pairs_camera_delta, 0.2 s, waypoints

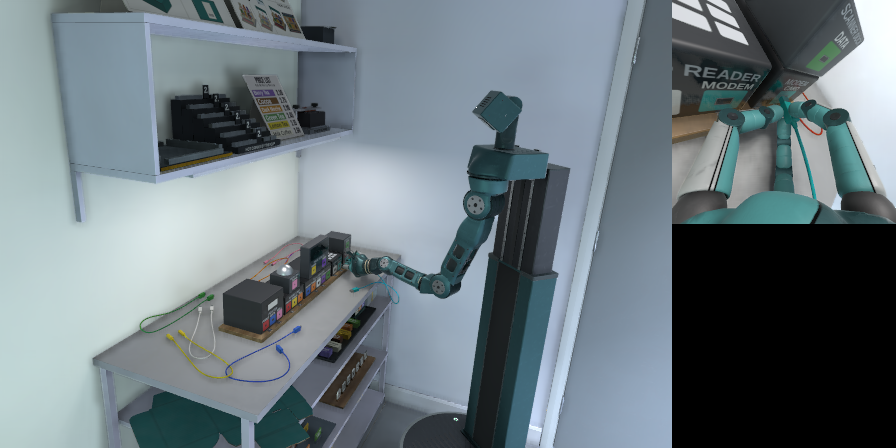R 66 168 2126, -32 -6 94, 93 -22 30, 9, tips 0 -10 149, 13 8 152, -12 7 151. Base. Camera 1671, 4 -95 -30

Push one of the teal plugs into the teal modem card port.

position x=+1 y=+2 z=+2 rotation rx=-0.7 ry=-6.9 rz=-1.6 grip=-9 index index_x=-7 index_y=-4 index_z=-4 middle middle_x=+6 middle_y=-4 middle_z=-3 | base forward=+0 left=+0 turn_left=+0.0
